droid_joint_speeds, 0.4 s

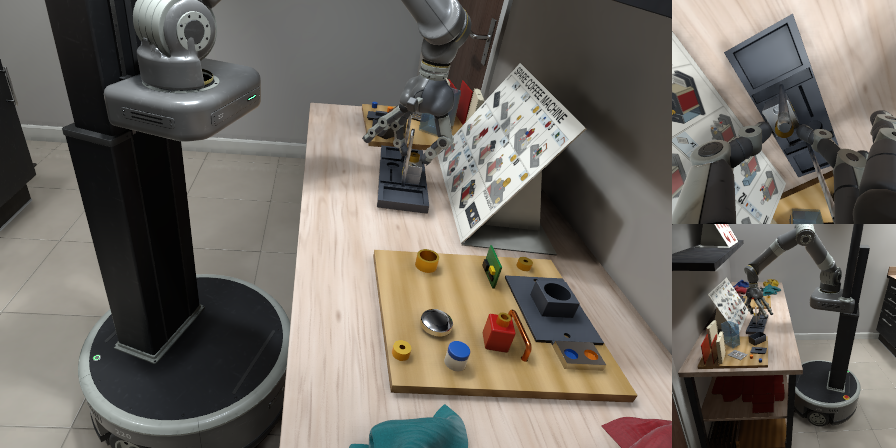R joints -66 45 -53 109 30 62 167, 520 223 889, -3 2 -100, -97 25 3, 33, tips 0 -29 176, 30 114 165, 0 28 178, -30 113 166. Torso joints 746. Base. Camera 642 -781 1329, -24 80 -55, 94 34 8

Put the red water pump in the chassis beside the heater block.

[-0.05, 0.05, -0.11, -0.05, -0.02, 0.17, -0.01, 0.78, 0.000, 0.000, 0.000, 0.000, 0.012, -0.010, 0.000, -0.003, 0.000, 0.000, 0.017, -0.013, 0.001, 0.000, 0.000, 0.000]
